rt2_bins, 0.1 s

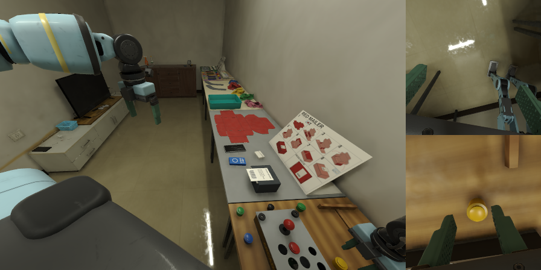R 450 -340 79, 1 1 -100, -84 -54 -1, 44. L 419 425 413, 0 0 -100, 0 -100 0, 110. Base. Camera 126 40 650, 72 37 -59, 45 -89 0

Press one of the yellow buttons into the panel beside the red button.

0 126 130 124 128 128 128 164 128 128 128 128 128 128 0 128 128 128
